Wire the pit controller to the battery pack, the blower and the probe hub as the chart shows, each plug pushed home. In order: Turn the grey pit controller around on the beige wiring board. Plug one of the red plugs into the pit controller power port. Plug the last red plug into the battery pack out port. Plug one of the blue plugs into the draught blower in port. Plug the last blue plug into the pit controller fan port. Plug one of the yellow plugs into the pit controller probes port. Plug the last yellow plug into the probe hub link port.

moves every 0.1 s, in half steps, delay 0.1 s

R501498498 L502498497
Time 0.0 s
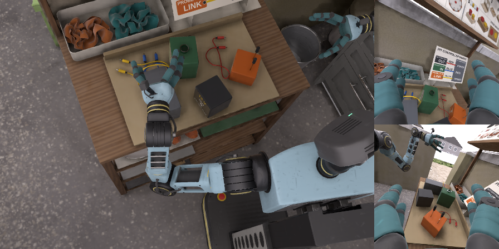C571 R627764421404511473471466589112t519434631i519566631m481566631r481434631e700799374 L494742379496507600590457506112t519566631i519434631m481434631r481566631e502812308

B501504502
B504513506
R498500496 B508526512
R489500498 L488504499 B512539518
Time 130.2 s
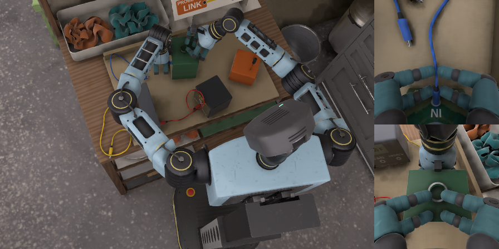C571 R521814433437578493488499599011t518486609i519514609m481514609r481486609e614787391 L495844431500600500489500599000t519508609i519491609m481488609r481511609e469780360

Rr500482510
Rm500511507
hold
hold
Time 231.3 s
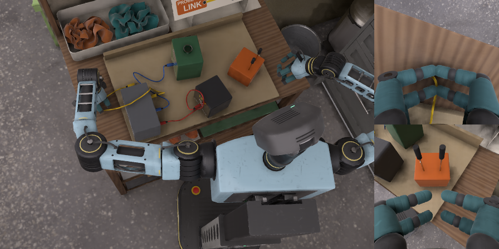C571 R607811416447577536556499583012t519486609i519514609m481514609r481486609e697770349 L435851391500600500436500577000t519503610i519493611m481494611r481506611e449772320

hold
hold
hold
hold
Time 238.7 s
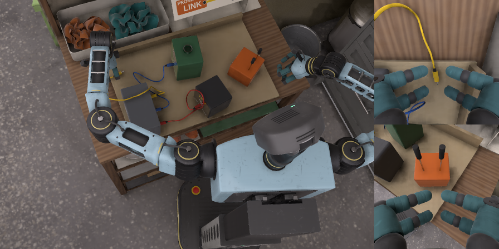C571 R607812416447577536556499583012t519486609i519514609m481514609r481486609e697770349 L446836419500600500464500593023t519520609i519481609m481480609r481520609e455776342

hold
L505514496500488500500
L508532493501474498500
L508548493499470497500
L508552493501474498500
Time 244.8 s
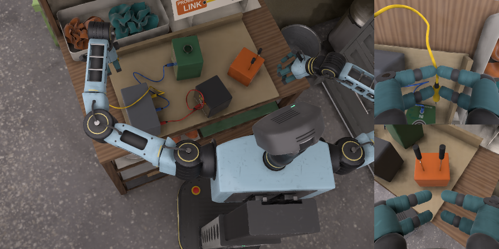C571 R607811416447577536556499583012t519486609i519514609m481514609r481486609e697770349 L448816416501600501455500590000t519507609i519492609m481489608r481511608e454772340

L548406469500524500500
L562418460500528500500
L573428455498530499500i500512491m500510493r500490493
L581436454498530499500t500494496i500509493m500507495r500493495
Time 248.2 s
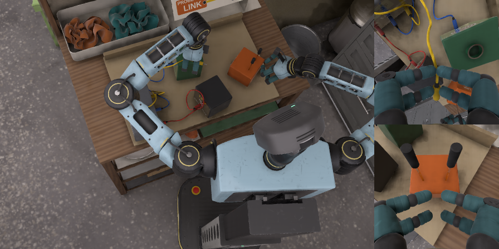C571 R594825422447577536556500583012t519486609i519514609m481514609r481486609e689773361 L525801412502600499521501598000t519507609i519492610m481489609r481511609e468766362

R478548504 L592540535502522496500
R494538499 L582540550502522496500
R501530498 L573540563502522496500
R501520498 L563540574500522496500
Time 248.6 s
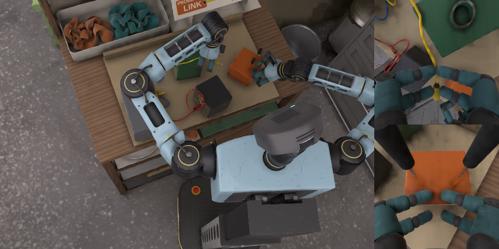C571 R590834423447576537557499582011t519486609i519514609m481514609r481486609e684778366 L542809420503600497536501593000t519507609i519492610m481489609r481511609e482769373

L554540583502522496500
L549542587502522496500
L548542589502522496500
L544548580502520496500
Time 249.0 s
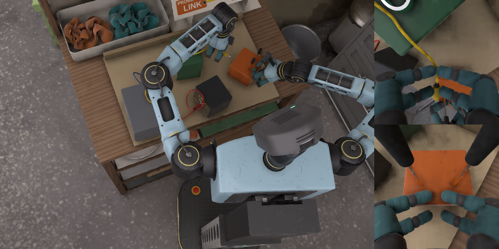C571 R589834423447576538557499582011t519487608i519514608m481514609r481486609e684778366 L550816433505600496546501589000t519507609i519492610m481489609r481511609e494770379

Rt500499502i500500502 L539556568504516497500
L528566549505512498500
L517572532
L507574517
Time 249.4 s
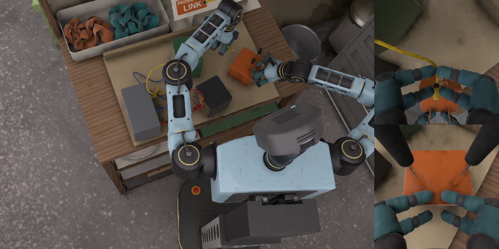C571 R590834423447576538557499582011t519486608i519514608m481514609r481486609e684778366 L557827444506600495555501584000t519507609i519492610m481489609r481511609e512774382

Rt500499503 L501574507
Ri500500503 L499570502
L500564500
L500544500
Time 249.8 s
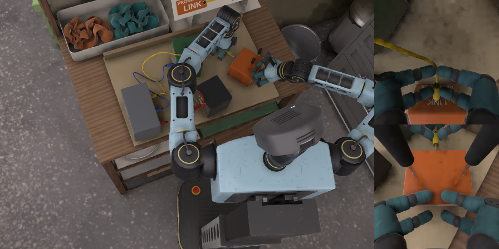C571 R590834423447576538557499582011t519486609i519514609m481514609r481486609e684778366 L557838445506600496555500584000t519507609i519492610m481489609r481511608e514778382

hold
hold
hold
hold
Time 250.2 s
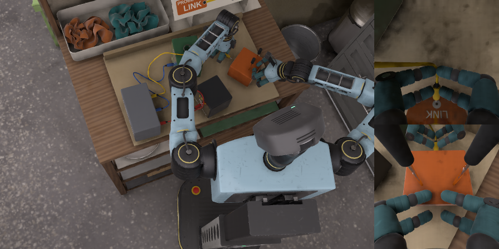C571 R590834423447576538557499582011t519486609i519514609m481514609r481486609e685778366 L557842445506600497555499584000t519507609i519492610m481489609r481511608e514780382

R501516498 L504502497498502499500
R501518498t499498502 L508504497
R501520498 L509504496
L509502496
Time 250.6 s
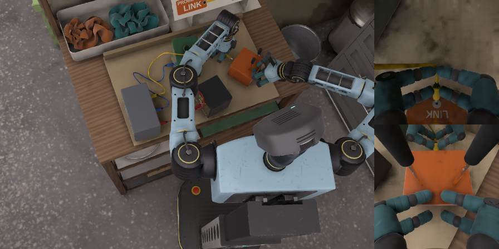C571 R590834423447576538557499582011t519487609i519514609m481514609r481486609e685778366 L558843445506600496555500583000t519507609i519492610m481489609r481511608e515780382

R500522500 L507500495
R500524500 L508500493
L508500493498500499500
Rt501497503i500501503 L510502494
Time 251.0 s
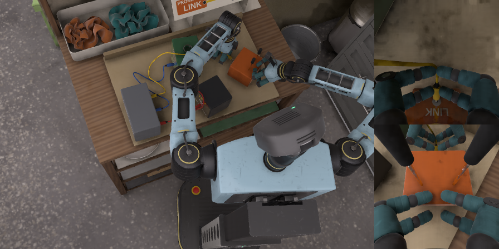C571 R590834423446575538557499582011t518487608i519514609m481514609r481486609e685778366 L560843444506600496556500583000t519507609i519492610m481489609r481511608e516781382

L510502494
Rt501497504 L510502494
L507500495
R499524497 L506500497
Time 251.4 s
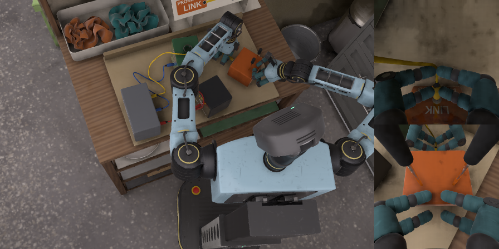C571 R590834423446575538557499582011t519486609i519513608m481514609r481486609e685778366 L561843442506600496555500583000t519507609i519492610m481490608r481511608e516781382

hold
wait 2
Ri500502504 L500500500t500498499i500504497m500502499r500498499
L498500499t500502499i500500498m500499500r500501500
Lt500507500i500494499m500496501r500504501
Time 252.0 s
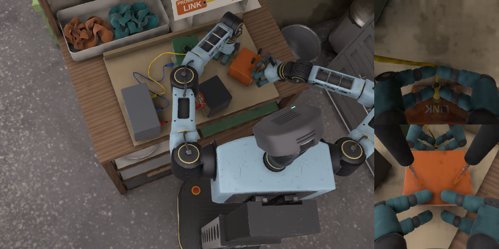C571 R590834423446575538557499582011t519486609i519514608m481514609r481486609e685778366 L561843442507600495556500583000t519507609i519492610m481490608r481511608e516781382

Lt500509500i500493499m500495501r500504501
L500502500t500508501i500492500r500504501
Rt500497504 L499506502t500504500i500495500
L499510502t500501500i500498500r500501500
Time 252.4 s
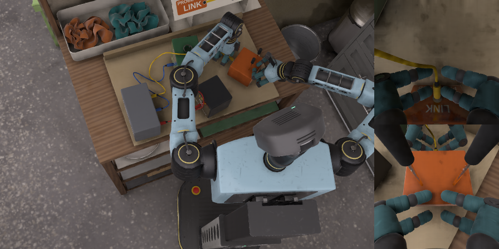C571 R590834423446575538557499582011t519486609i519514609m481514609r481486609e684778366 L561843442507600495556500583013t519515609i519486609m481485609r481515609e515781382

Rt499497504 L498510504
R501524498i500502505
L499504502
L500502500
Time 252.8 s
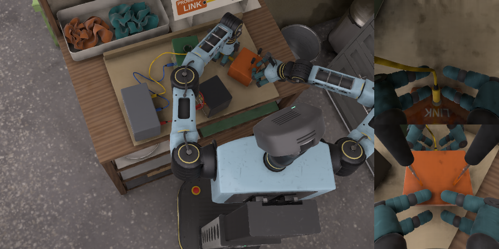C571 R590834423446575538557499582011t519486609i519514609m481514609r481486609e685778366 L561844443506600495556500583016t519516609i519484609m481484609r481516609e516781381

Ri500502505
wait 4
Rt500496504 L498502504
Ri500503504
hold
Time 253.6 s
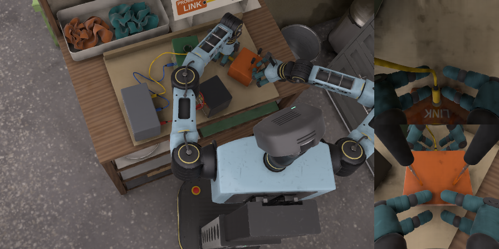C571 R590834423446575538557499582011t519486609i519513609m481514609r481486609e685778366 L561844443506600495556500583016t519516609i519484609m481484609r481516609e517781381

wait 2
Lt500495500i500505500m500505500r500495500
L499500502
Lt500495500i500505500m500505500r500495500
Ri500504504 Lt500495500i500505500m500500499r500500499
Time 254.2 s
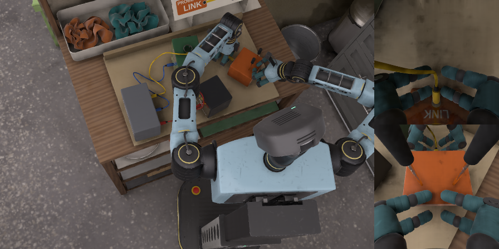C571 R590834423446575538557499582011t519486609i519513609m481514609r481486609e685778366 L561844443506600496556500583009t519512609i519487609m481487610r481513609e517781381

L500500500t500495500i500505500m500499499r500500499
Lt500495500i500505500
Lt500496500i500505500
Rt500495505 Lt500499499i500502498m500503498r500498498
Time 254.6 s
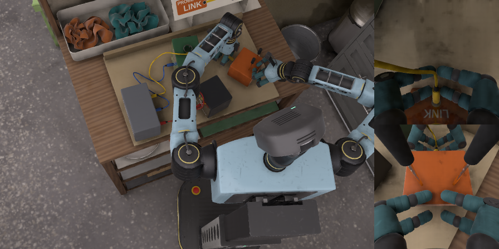C571 R590834423446575538557499582011t519487609i519514609m481514609r481486609e685778366 L561844443506600496556500583000t519507609i519492609m481486609r481513609e517781381

Lt500496496i500507494m500509494r500492494
Lt500493492i500512488m500515489r500486489
L502502501t500489490i500516484m500519484r500482485
L504500497i500515486m500518485
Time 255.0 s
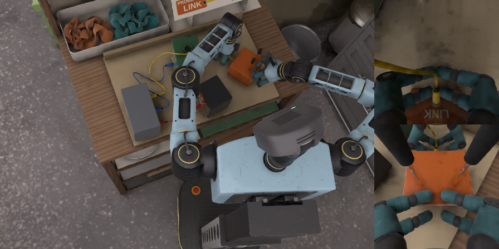C571 R590834423446575538557499582011t518487609i519514609m481514609r481486609e685778366 L561844443506600496556500583000t519505607i519494607m481488608r481511608e517781381

Rt500494505 L507500495r500483486
Ri500504505 L511500492t500491493
L514500491
L517500489
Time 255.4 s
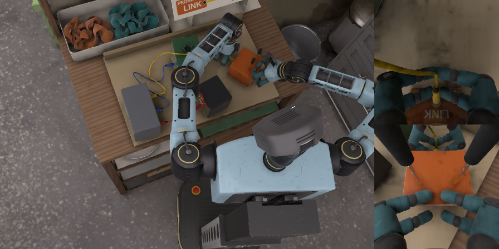C571 R590834423446575538557499582011t519486609i519514609m481514609r481486609e685778366 L561845443506600496555500583000t519505606i519495607m481489608r481510608e516781381

L520500488
L520498488
L520498488
Ri500505506
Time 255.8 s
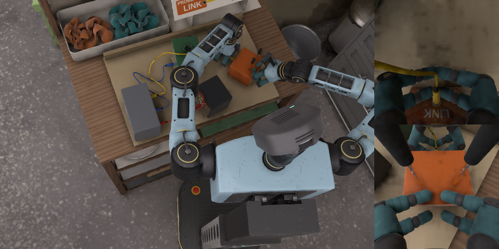C571 R590834423446575538557499582011t519486609i519513608m481514609r481486609e685778365 L562845442507600495555500584000t519505606i519495607m481489608r481511608e516782381

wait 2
Lt500490491i500516485m500519483r500481483
R498526499 Lt500489491i500517484m500519482
R498528499i500506506 L517498489r500481482
L520498488
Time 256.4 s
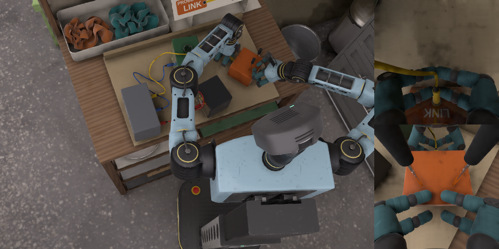C571 R590834423446575538557499582011t519486609i519513608m481514609r481486609e685778365 L562845442507600495555500584000t519504606i519495607m481489608r481511608e516782381

L520498488
Rt500494506 L520498488
Ri500506507
Lm500519482
hold
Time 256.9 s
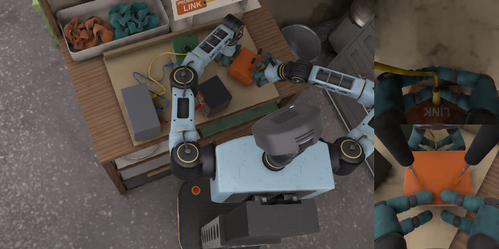C571 R590834423446575538557499582010t517487608i519514609m481514609r481486609e685778365 L563845441507600495555500584000t519504606i519495607m481489608r481511608e516782381

Rt502493507
hold
Rt502492507 Lt500490492i500516486m500518484r500482484
L513498493t500492494i500512490m500515488r500485488
L505498498t500494496i500510492m500512491r500488491
Rt502491507 L499498502t500495497i500508494m500510493r500490493
L495498504t500496498i500507495m500509494r500491494
Rt501491507 L495498504t500496498i500506496m500508495r500492495
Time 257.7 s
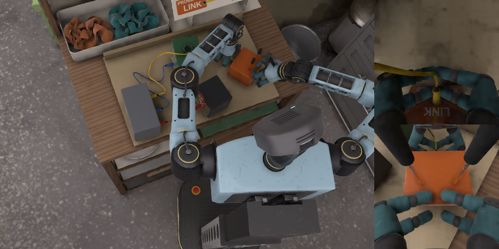C571 R590834423446575538557499582010t517487609i519514609m481514609r481486609e685778365 L563845442507600495555500583000t519505607i519495607m481489609r481511608e516782381

Li500506496m500508495r500492495
Rt501491507i500507506 Lt500497498i500505496m500507495r500492495
Rt500491507 Li500505496r500493495
Lm500507495
Lt500497498i500505497m500506496r500493496
Ri500507505 Lt500504503i500497502m500500501r500500501
R501528498 L499500502t500519509i500482509m500486508r500514508
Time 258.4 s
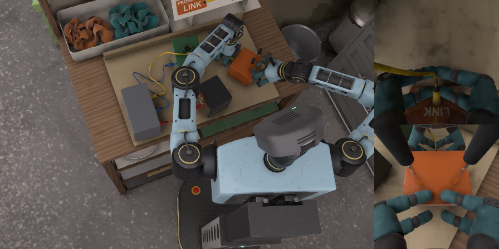C571 R590834423446575538557499582011t519486610i519513610m481514609r481486609e685778366 L562844442506600496556500583000t519505608i519494608m481488609r481511609e517782381

R501522498t500491506i500508505 Lt500525510i500470511m500475510r500525510
R501514498 L500502500t500528509i500471510m500474509r500526510
R501506498 Li500480505m500483505r500518505
R502500496 Lr500508502
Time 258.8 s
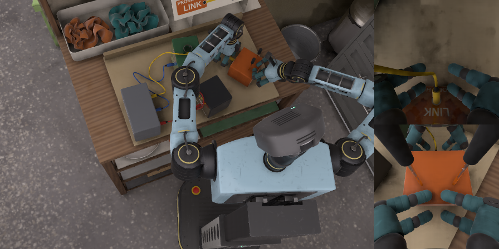C571 R590834423446575538557500582011t518486609i519514610m481514609r481486609e685778366 L562844442506600496556500583041t519528618i519471619m481470619r481530618e517781381

R500500496
Lm500499500
R496502495t500495503i500504502
Rt500496501i500502500
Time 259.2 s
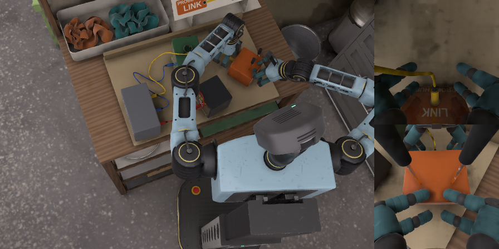C571 R590833423447576537557500582019t519482613i519518612m481514609r481486609e685778365 L563845442506600495556500583059t519538620i519462620m481462620r481538620e516781381

Rt500497500i500500499
Rt500498500i500499499
Rt500500499i500498499
Rt500501499i500497498 L497500494
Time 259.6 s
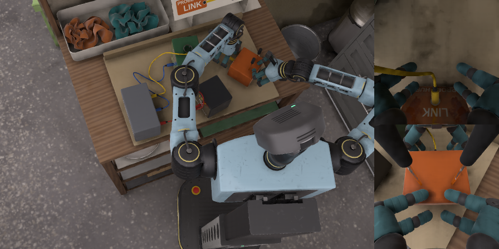C571 R590833423447576537557500582021t519481612i519519612m481514609r481486609e685778366 L563844442506600495556500583060t519538620i519462620m481462620r481538620e516781381

Rt500502499i500496498 L497498494
Rt500502499i500496498
Rt500503499i500497498
hold
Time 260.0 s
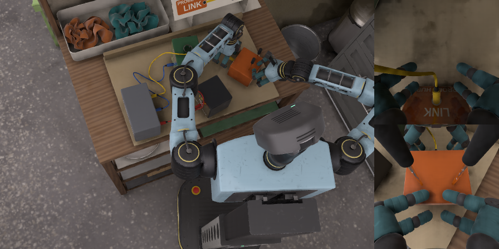C571 R590833423447576537557500582017t519483611i519516610m481514609r481486609e685778366 L562844442506600495556500583060t519538620i519462620m481462620r481538620e515781381

Rt500503498
hold
R503488495t500491499i500510500m500510500r500490500 L498490495
R514464487 L497468494
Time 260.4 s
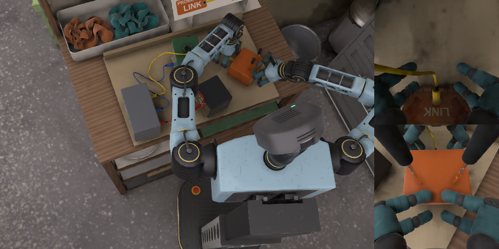C571 R590833423447577537557500582012t519486609i519514609m481514609r481486609e685778365 L562844442506600495556500583060t519538620i519462620m481462620r481538620e515781381

R531438476 L495442493
R553418460 L495420493
R567408450 L496404491
R580408443 L497390494
